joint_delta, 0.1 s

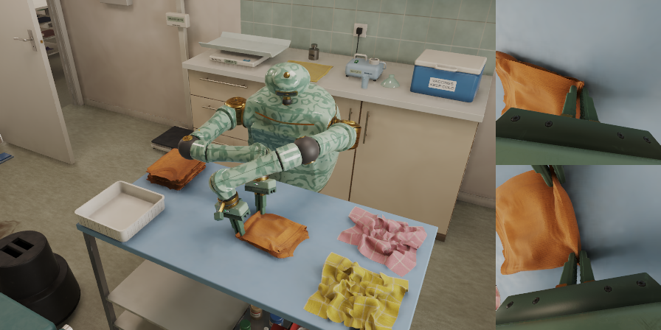R joints 101 11 -85 113 -148 108 75, 467 51 20, 29 18 -94, -12 -97 -22, 7. L joints 124 -4 -123 57 -94 104 14, 605 41 21, -8 23 -97, -11 -97 -22, 8. Torso joints 166. Base. Camera 1594 642 1001, -74 -42 -52, -49 87 -2

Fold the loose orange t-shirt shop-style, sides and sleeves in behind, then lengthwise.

R504499508499509500495499 L508505501506502506496499 B500500500
